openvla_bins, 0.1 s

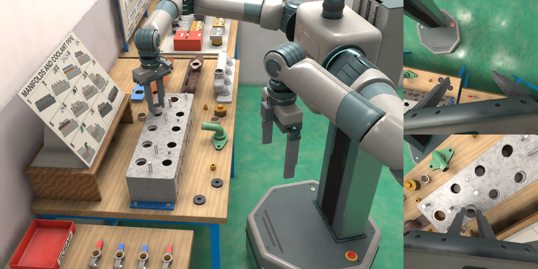R -164 -102 1525, 5 79 61, -76 42 -49, 35. L 189 52 1051, 5 80 60, 25 57 -78, 128. Base. Camera 970, -4 -80 -60

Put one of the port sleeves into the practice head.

128 128 128 128 128 128 49 128 128 128 128 128 128 255 128 128 128
